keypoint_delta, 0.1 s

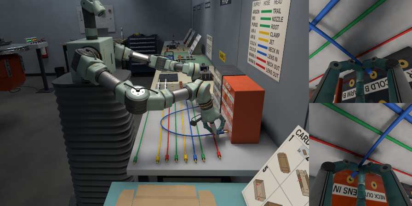R 267 526 969, 36 93 5, 14 -11 98, 4, tips 0 -15 133, 2 3 132, -8 7 132. L 287 523 1304, 34 94 -10, 15 5 99, 3, tips 0 14 133, 2 -3 132, -9 -6 132. Camera 553, -2 35 94, 100 5 0

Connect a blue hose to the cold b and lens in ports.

R510502500501500504500501495t500515490i485489485m515489486 L510502497500499495502500504t500487491i485511485m514510487
